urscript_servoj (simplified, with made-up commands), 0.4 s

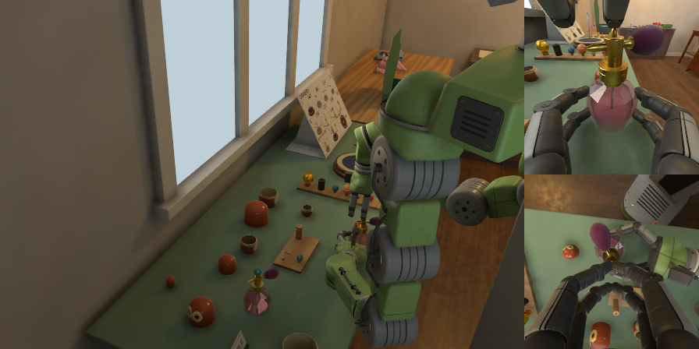R joints -13 -24 67 67 125 142 10, 445 -115 963, 0 0 -100, -61 79 0, 0, tips 19 -5 146, 18 6 146, -18 5 146, -18 -6 146. L joints -27 -8 -4 85 96 -36 2, 428 -124 856, 48 -82 -29, -86 -50 -1, 59, tips 18 38 146, 18 -38 146, -18 -38 146, -18 39 145. Torso joints 810. Base. Camera -319 790 1766, 70 -50 -51, -57 -82 2
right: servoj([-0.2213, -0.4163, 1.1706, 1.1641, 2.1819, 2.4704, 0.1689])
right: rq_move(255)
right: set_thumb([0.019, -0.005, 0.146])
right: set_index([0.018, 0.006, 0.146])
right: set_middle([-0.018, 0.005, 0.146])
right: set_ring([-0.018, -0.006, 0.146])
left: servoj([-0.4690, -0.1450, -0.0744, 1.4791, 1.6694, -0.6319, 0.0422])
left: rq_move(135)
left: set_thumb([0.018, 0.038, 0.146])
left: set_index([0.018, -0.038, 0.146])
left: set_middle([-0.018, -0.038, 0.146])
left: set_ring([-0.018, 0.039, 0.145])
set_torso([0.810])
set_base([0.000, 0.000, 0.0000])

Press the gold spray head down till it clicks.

right: servoj([-0.3041, -0.4437, 1.1565, 1.2216, 2.3294, 2.2753, -0.2045])
right: rq_move(185)
right: set_thumb([0.019, -0.025, 0.147])
right: set_index([0.018, 0.026, 0.146])
right: set_middle([-0.018, 0.026, 0.147])
right: set_ring([-0.018, -0.026, 0.147])
left: servoj([-0.4682, -0.1405, -0.0813, 1.4685, 1.6926, -0.6339, 0.0193])
left: rq_move(165)
left: set_thumb([0.018, 0.010, 0.137])
left: set_index([0.025, 0.003, 0.130])
left: set_middle([-0.011, 0.004, 0.133])
left: set_ring([-0.011, -0.003, 0.132])
